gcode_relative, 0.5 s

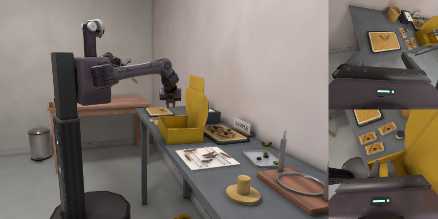R 344 -405 147, 44 52 -73, 76 -64 0, 21. L 469 226 233, 42 -66 -62, -65 -70 31, 110. Base. Camera -441 -1415 394, 58 79 -21, 81 -59 1

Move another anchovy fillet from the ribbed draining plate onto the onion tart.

T1 G91 G1 X-38.2 Y-115.0 Z-3.9 A0.4 B-0.1 C-14.6 S21.1
T2 G91 G1 X-0.3 Y0.0 Z-0.2
